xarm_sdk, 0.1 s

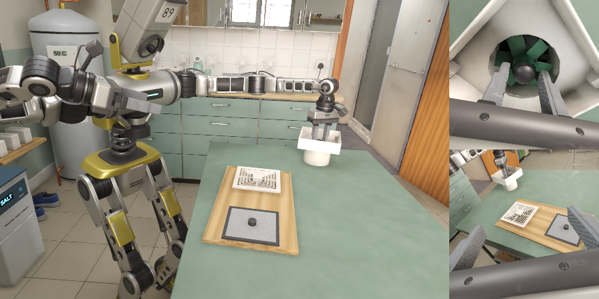R 350 -183 1163, 38 87 -31, 92 -40 0, 110. L 511 497 930, 1 -1 -100, -55 -84 1, 38. Base. Camera 897 -596 1334, -57 73 -39, 78 63 4
right.set_servo_cartesian([350.0, -183.3, 1162.8, 179.6, -71.8, 67.1])
right.set_gripper_position(850)
left.set_servo_cartesian([510.9, 496.9, 929.6, 179.7, -0.6, -33.3])
left.set_gripper_position(294)
base.move(0.0, 0.0, 0.0)

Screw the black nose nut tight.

right.set_servo_cartesian([350.1, -183.2, 1162.8, 179.6, -71.8, 67.1])
left.set_servo_cartesian([511.2, 496.6, 929.5, 179.8, -0.2, -4.8])
